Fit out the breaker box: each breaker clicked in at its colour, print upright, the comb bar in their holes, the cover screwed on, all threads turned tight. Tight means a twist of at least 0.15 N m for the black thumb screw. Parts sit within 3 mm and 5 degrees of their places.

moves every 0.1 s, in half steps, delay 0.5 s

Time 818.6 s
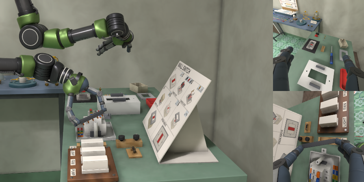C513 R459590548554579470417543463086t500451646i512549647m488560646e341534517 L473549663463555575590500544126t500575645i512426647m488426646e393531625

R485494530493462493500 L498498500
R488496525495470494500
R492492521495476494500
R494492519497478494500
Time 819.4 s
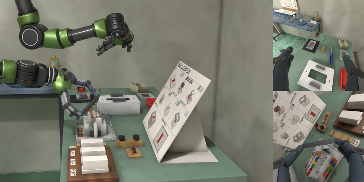C513 R456584559575566496450552431086t500451646i512549647m488560646e331533512 L473549663463555575590500544126t500575645i512426647m488426646e393531625

R485508536481456510500
R485510536479456512500
R487512535477458514500
R487514533476460517500
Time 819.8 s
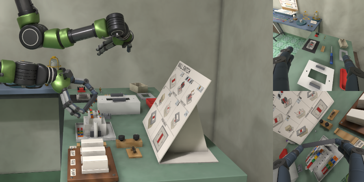C513 R454584563575566506462550422086t500451646i512549647m488560646e330533512 L473549663463555575590500544126t500575645i512426647m488426646e393531625

R491516529474462517500
R490520525472464519500
R492524523470466521500
R494528521470470523500
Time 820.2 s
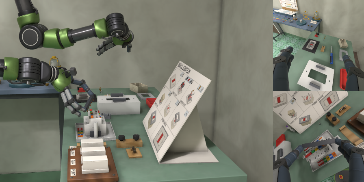C513 R452586570568572516481538409086t500451646i512549647m488560646e332533514 L473549663463555575590500544126t500575645i512426647m488426646e393531625

R496528517470476523500
R497524510476482519500
R496518504483488514500
R498510500491494507500
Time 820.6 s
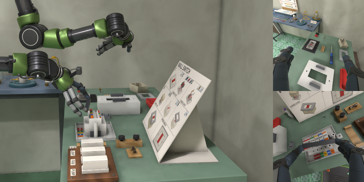C513 R450589574557580517498522402086t500451646i512549647m488560646e339534517 L473549663463555575590500544126t500575645i512426647m488426646e393531625

hold
hold
hold
hold
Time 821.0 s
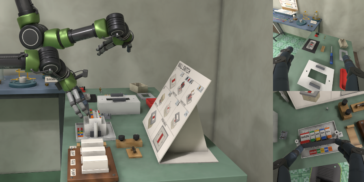C513 R450594576546588510508508401086t500451646i512549647m488560646e346535520 L473549663463555575590500544126t500575645i512426647m488426646e393531625

R496506500
R494514501
R492524501
R492530499502498500500
R492526499
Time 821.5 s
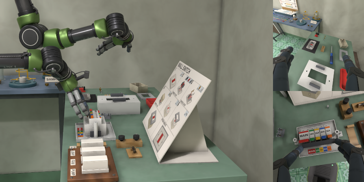C513 R450594576545589509509506401086t500451646i512549647m488560646e348535520 L473549663463555575590500544126t500575645i512426647m488426646e393531625

R496518498
R496512498500500500500
R498510500
R498510500
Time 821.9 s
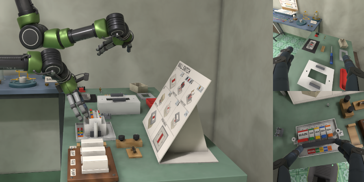C513 R449598577545589509509506401086t500451646i512549647m488560646e347535520 L473549663463555575590500544126t500575645i512426647m488426646e393531625

R498510500
hold
hold
hold
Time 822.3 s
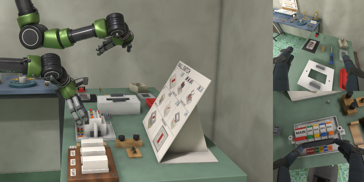C513 R449601576545589510509507401086t500451646i512549647m488560646e348535520 L473549663463555575590500544126t500575645i512426647m488426646e393531625

hold
hold
R498502500t500501500i500486500
R498504500t500501500i500500501
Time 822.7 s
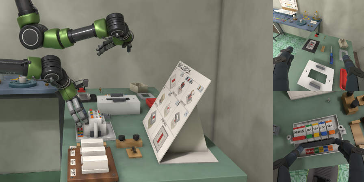C513 R449602576545589510509506401086t500451646i512549647m488560646e348535520 L473549663463555575590500544126t500575645i512426647m488426646e393531625

R498504500t500499500i500502500m500502500
Rt500498500i500503500m500503500
Rt500497500i500503500m500505500
Rt500490500i500507500m500507500
R498498498m500503500
R498496498i500505499m500498500
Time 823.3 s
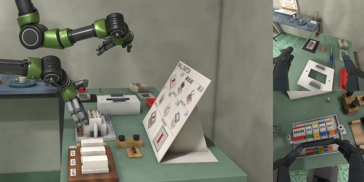C513 R449603576545589510509506401089t500449646i512551647m488560646e348535520 L473549663463555575590500544126t500575645i512426647m488426646e393531625

R498490498m500494500
R498484500
R498474500
R498468500
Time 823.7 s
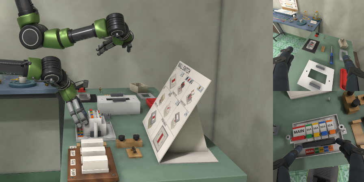C513 R449603577545589510509506401101t500443646i512556647m488566646e348535520 L473549663463555575590500544126t500575645i512426647m488426646e393531625

R496466500
R498466498
R498474498
R498480498
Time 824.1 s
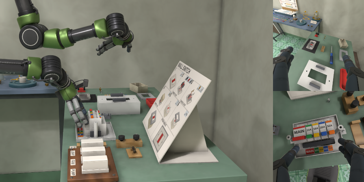C513 R449601576545589510509507401104t500439646i512560647m488561646e348535520 L473549663463555575590500544126t500575645i512426647m488426646e393531625

R498488500
hold
hold
hold
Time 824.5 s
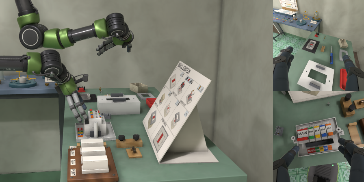C513 R449596576545589510509506401104t500439646i512560647m488561646e347535520 L473549663463555575590500544126t500575645i512426647m488426646e393531625

hold
R499478492500502496500t500508500i500491500m500490501 L498496500496494496500
R504456480499504492500t500511500i500488500m500487501 L500494500491486495500
R513438448499508486500t500511500i500488500m500487500 L500492500485476491500
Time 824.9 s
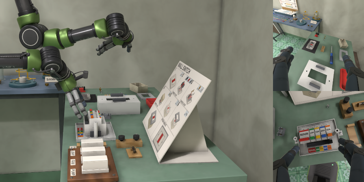C513 R449594576545589510509506401104t500439646i512560647m488561646e347535520 L473549663463555575590500544126t500575645i512426647m488426646e393531625

R522434415498512482500t500511500i500488500m500489500 L502490500481470488500
R529444387498514480500t500511500i500488500m500489500 L502488500476466484500
R533458372498514478500t500511500i500488500m500488500 L504486500476464482500
R535472366498514478500t500511500i500488500m500488500 L504488500476462482500
R537480364496514478500t500512500i500488500m500488500 L504488500478462480500
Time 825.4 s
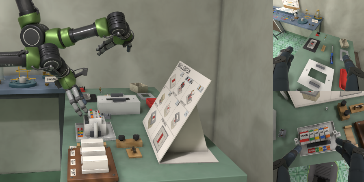C513 R450589573548587509508506400083t500449646i512549647m488549647e344535519 L473548663460559570587500549126t500575645i512426647m488426646e395531625

R538488362496514480500t500504499i500497499m500497499 L504492500480462480500
R538492362496512480500t500518495i500487497m500486497 L504492500482462478500
R538496362494512480500t500504500i500498500m500497500 L504494500482462478500
R538500360494514480500t500517495i500487497m500487497 L504498500484462478500
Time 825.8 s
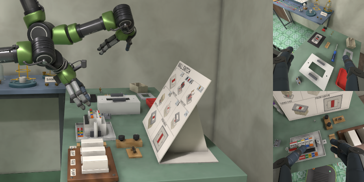C513 R456581554558581505501505400057t500462646i512535647m488536647e339534518 L474547663454571553575500566126t500575645i512426647m488426646e402528626

R538504360494514480500t500496502i500502501m500502501 L504502500483464476500
R538508362494514479500 L504506500485464475500
R537512366494514479500i500506502 L502512500487462473500
R534516376492514479500 L502518498489462473500
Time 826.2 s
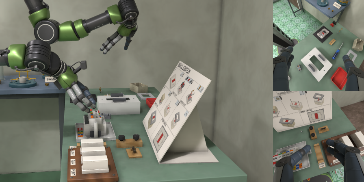C513 R463579531567574499495504400031t500476643i512525645m488525645e339534520 L475546662454582534559500581126t500575645i512426647m488426646e407526628

R525518403492514481500 L502526498489462473500
R516518434492512485500 L502534498491462473500
R507514465 L500544500493462473500
R501506486497504494500 L500558498495462472500
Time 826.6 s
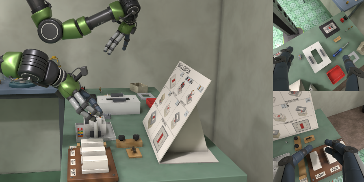C513 R470580509575566492488502401035t500473645i512526646m488526646e344535521 L476548662460590518541500591126t500575645i512426647m488426646e409525631

L500576498495464472500
L500594498497464472500
L500612498499466472500
L498626498499468474500
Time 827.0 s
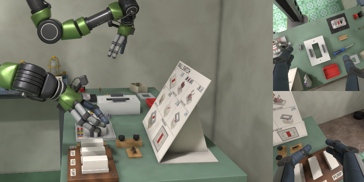C513 R474583495580558485481500402037t500472645i512527646m488526646e348535519 L477553661473596506520500598126t500575645i512426647m488426646e407526632

L498630498502474478500
L498626498500478482500
L496602498501484488500
L496572498501490492500
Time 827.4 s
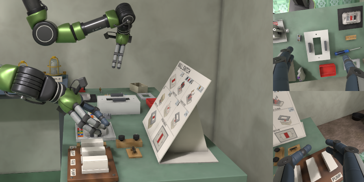C513 R474584495580557484481500402037t500472645i512527646m488526646e348535519 L478568661487599500500500600126t500575645i512426647m488426646e401529632

L498540500
L498518500
hold
hold
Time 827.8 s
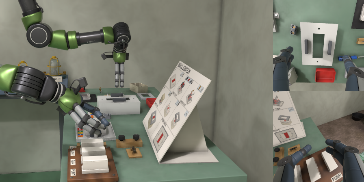C513 R474584495580557484481500402037t500472645i512527646m488526646e348535519 L478588660498600499486500599126t500575645i512426647m488426646e396530632

hold
L496510500
L496520500500500498500
L494532501
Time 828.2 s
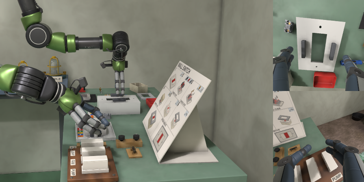C513 R475584495580557484481500402037t500472645i512527646m488526646e348535519 L478594660500600500484500599126t500575645i512426647m488426646e396531632

L494536501
L496532500
L496524500
hold
L498504500502498498500
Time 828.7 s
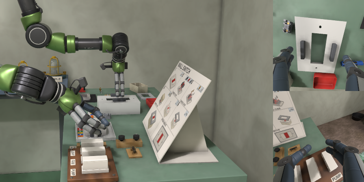C513 R475584495580557484481500402037t500472645i512527646m488526646e348535519 L478597661500600500484500599126t500575645i512426647m488426646e395531632

L498500500
hold
L498498500500500500500
hold
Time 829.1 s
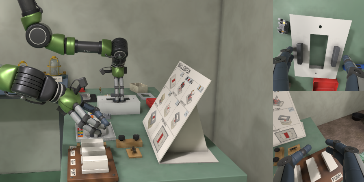C513 R475584495580557484481500402037t500472645i512527646m488526646e348535519 L477601661500600500484500599126t500575645i512426647m488426646e395531632

Lt500495500i500505500m500506500
hold
Lt500495500i500504500m500505500
Lt500495500i500504500m500505500
Lt500495500i500504500m500505500
Lt500495500i500504500m500505500
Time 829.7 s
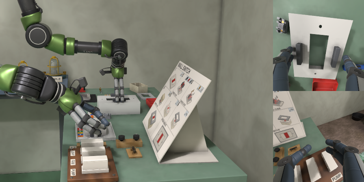C513 R475584495580557484481500402037t500472645i512527646m488526646e348535519 L477601661501600500483500599126t500574646i512427647m488428647e395531632

Lt500495500i500504500m500505500
Lt500495500i500504500m500499500
Lt500496500i500504500m500498500
Lt500501500i500504500
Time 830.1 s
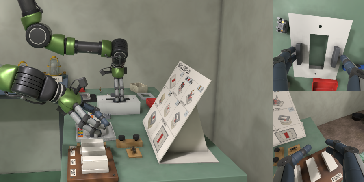C513 R475584495580557484481500402037t500472645i512527646m488526646e348535519 L477601661501600500483500599115t500566646i512433647m488435647e395531632

Li500501500
Lt500489501i500507501m500509501
Lt500476501i500516502m500518502
Lt500468499i500524502m500524502
Li500525502
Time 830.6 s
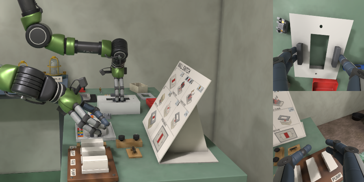C513 R475584495580557484481500402037t500472645i512527646m488526646e348535519 L477601661501600500483500599108t500562646i512438647m488436647e395531632

Lt500470499i500527501m500526501
hold
hold
L498486498
L496468498500502500500
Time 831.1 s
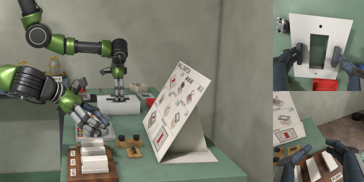C513 R475584495580557484481500402037t500472645i512527646m488526646e348535519 L477601661501600500483500599101t500557646i512439647m488439647e395531632

L495434494500508500500
L495406488500518500500
L491396471500530500500
L487404451500540500500
L481422432500546500500
L480438418500550500500
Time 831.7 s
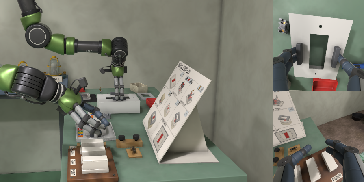C513 R475584495580557484481500402037t500472645i512527646m488526646e348535519 L477597661501600500485500599101t500557646i512439647m488439647e394531632

L475452408500550500500
L474462400500550500500
L474472396500550500500
L473478394498550500500
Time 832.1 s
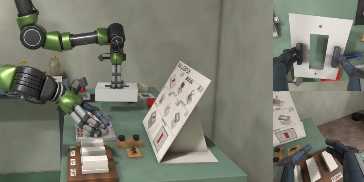C513 R474584495580557484481500402037t500472645i512527646m488526646e348535519 L476582654501600500504500600101t500557646i512439647m488439647e389532630

L473484392498550500500
L471488390498550500500
L471492388498550500500
L471494388498550500500
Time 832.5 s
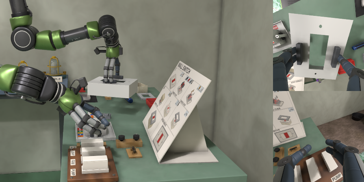C513 R475584495580557484481500402037t500472645i512527646m488526646e348535519 L472575638501600500533499595101t500557646i512439647m488439647e381534627

L473496390500550500500
L471500390500550500500
L473502394498550500500
L474504396498550500500
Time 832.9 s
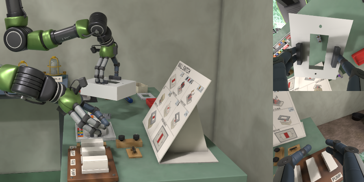C513 R475584495580557484481500402037t500472645i512527646m488526646e348535519 L468573620501600500558500581101t500557646i512439647m488439647e375534626

L476506402498550500500
L477510408498550500500
L478512420498550500500
L481518434498548500500
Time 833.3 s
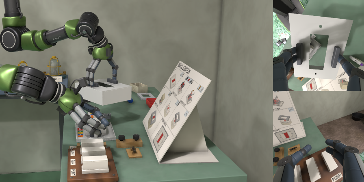C513 R475584495580557484481500402037t500472645i512527646m488526646e348535519 L464573602500600500579500562101t500557646i512439647m488439647e373534626

L485538455498538500500
L491560475498526500500
L495574490500514500500
L498574498
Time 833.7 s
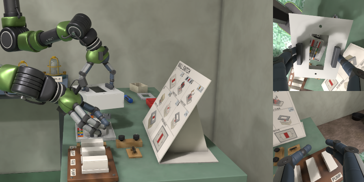C513 R475584495580557484481500402037t500472645i512527646m488526646e348535519 L461575586500600500593500537101t500557646i512439647m488439647e373534625

L498558500
L498538502
L498520502
hold
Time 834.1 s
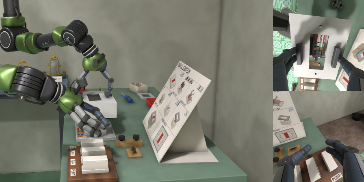C513 R474584495580557484481500402037t500472645i512527646m488526646e348535519 L460583580500600499598501519101t500557646i512439647m488439647e372535626

hold
hold
hold
hold
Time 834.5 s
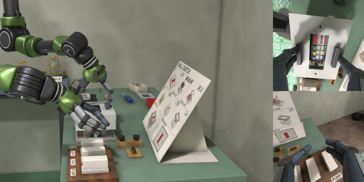C513 R475584495580557484481500402037t500472645i512527646m488526646e348535519 L460592580499600500598501518101t500557646i512439647m488439647e371535626

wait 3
L498504504498502500500
L498510504
L498514504
L498516502
L498516502
L498514500500500498500
L498510500
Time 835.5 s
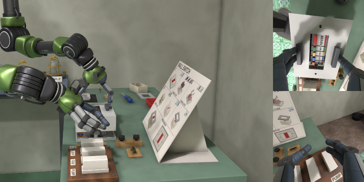C513 R475584495580557484481500402037t500472645i512527646m488526646e348535519 L460592580500600499598501518101t500557646i512439647m488439647e371535626

L498508500
L498508500
L498506500
L498506500
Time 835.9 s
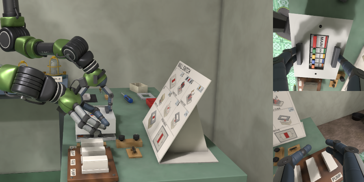C513 R475584495580557484481500402037t500472645i512527646m488526646e348535519 L460595581499600499598501518101t500557646i512439647m488439647e371535626

hold
L498502502
hold
hold
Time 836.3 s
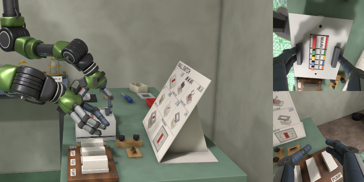C513 R474584495580557484481500402037t500472645i512527646m488526646e348535519 L460597580500600499598500518101t500557646i512439647m488439647e371535626

hold
L498498500
hold
hold
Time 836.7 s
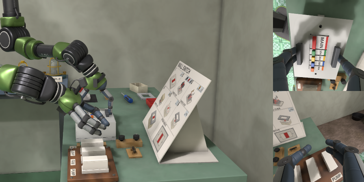C513 R475584495580557484481500402037t500472645i512527646m488526646e348535519 L460598581500600499598500518101t500557646i512439647m488439647e371535626

L500498500
L500498498
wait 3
Lt500478500i500521502m500519502
Lt500492501i500507501m500506501
Lt500501500i500499500m500499500
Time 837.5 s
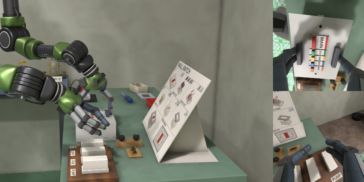C513 R474584495580557484481500402037t500472645i512527646m488526646e348535519 L460598580500600499598500518101t500557646i512439647m488439647e371535626

L498496502t500502500i500498500m500498500
L498492502t500503500i500497500m500497500
L498486502t500503500i500496500m500496500
L498476500t500511500i500492500m500492500
L498468500i500495500m500495500
L498464500i500498500m500498500
L498466502500500502500m500501500
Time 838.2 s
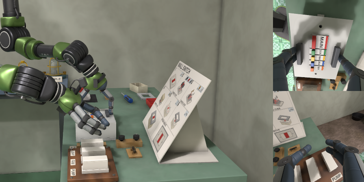C513 R475584495580557484481500402037t500472645i512527646m488526646e348535519 L460598580500600499598500518107t500560645i512436646m488436647e371535626

L498472500
L498478500
hold
hold
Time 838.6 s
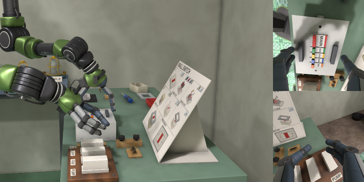C513 R474584495580557484481500402037t500472645i512527646m488526646e348535519 L460594580500600499598500518125t500571645i512429646m488429647e371535626

hold
hold
L502492498498492498500t500491500i500509500m500508500
L507484491496482498500t500488500i500512500m500512500
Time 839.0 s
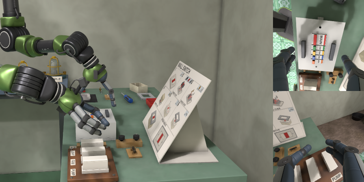C513 R474584495580557484481500402037t500472645i512527646m488526646e348535519 L460590580499600499598501518124t500572645i512430646m488430647e371535626

L520478476492472497500t500488500i500512500m500512500
L532478459490462497500t500488500i500512500m500511500
L545480443489456495500t500488500i500512500m500512500
L552486435489454495500t500488500i500512500m500512500
L555490428489454495500t500488500i500512500m500512500
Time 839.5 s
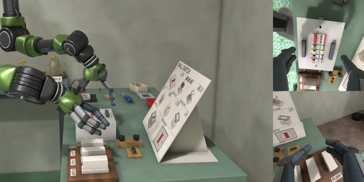C513 R474584495580557484481500402037t500472645i512527646m488526646e348535519 L460589580500600498598501521109t500564646i512438647m488437647e372535626

L557494426489454493500t500488500i500512500m500512500
L559496426489454493500t500488500i500512500m500512500
L557498426489454491500t500488500i500512500m500512500
L555502428491452491500t500496500i500503500m500503500
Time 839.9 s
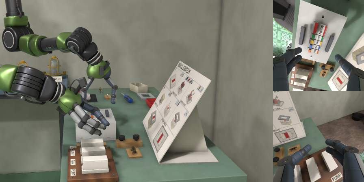C513 R474584495580557484481500402037t500472645i512527646m488526646e348535519 L467586572503600492590500543080t500549646i512452647m488452647e380534619

L551508431491452491500t500492498i500506499m500506499
L544514439491452491500t500496500i500504500m500504500
L535526452493456489500t500496500i500505500m500505500
L521556470495468492500t500494499i500505499m500505499
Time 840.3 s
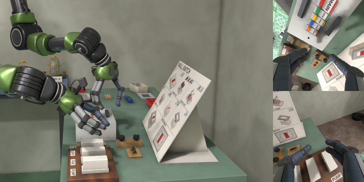C513 R475584495580557484481500402037t500472645i512527646m488526646e348535519 L477585559509599488576500565052t500535646i512466647m488466647e391530609

L509584487t500483495i500513497m500513497
L502584498t500497500i500503500m500503500
L498564502t500506502i500497501m500498501
L498536502
